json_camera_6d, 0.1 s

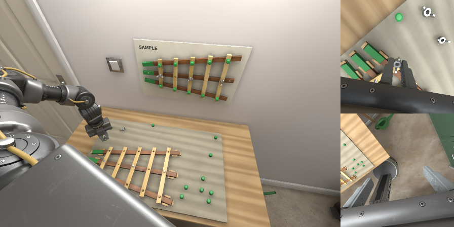R 519 119 221, 0 69 73, 84 39 -37, 110. L -357 133 830, 0 68 73, 85 -38 36, 16. Base. Head 33 47. Camera 781, 0 -69 -73
{"right": {"position": [0.519, 0.119, 0.221], "rotation": [0.541, -0.610, 0.578, 0.841, 0.393, -0.372], "gripper": 0.110}, "left": {"position": [-0.357, 0.133, 0.830], "rotation": [-0.521, -0.623, 0.583, 0.853, -0.380, 0.357], "gripper": 0.016}, "base": [0.000, 0.000, 0.000], "head": [0.571, 0.813]}

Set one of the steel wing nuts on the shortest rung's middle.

{"right": {"position": [0.520, 0.119, 0.221], "rotation": [0.541, -0.610, 0.578, 0.841, 0.393, -0.372], "gripper": 0.110}, "left": {"position": [-0.354, 0.151, 0.814], "rotation": [-0.874, -0.350, 0.337, 0.486, -0.638, 0.598], "gripper": 0.000}, "base": [0.000, 0.000, 0.000], "head": [0.571, 0.813]}
